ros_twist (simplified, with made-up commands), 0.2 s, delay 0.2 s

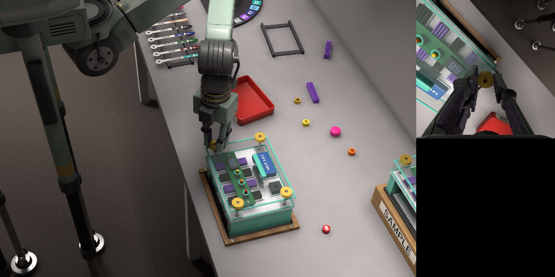R 451 -291 131, 0 0 -100, -70 72 0, 23. Base. Camera 164 -1179 1135, 20 65 -73, 96 -29 0

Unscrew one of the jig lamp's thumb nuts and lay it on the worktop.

twist: {linear: {x: 0.000, y: 0.000, z: 0.000}, angular: {x: 0.00, y: 0.00, z: 0.00}}
gripper: {position: 0.014}
cmd_vel: {linear: {x: 0.000, y: 0.000}, angular: {z: 0.00}}
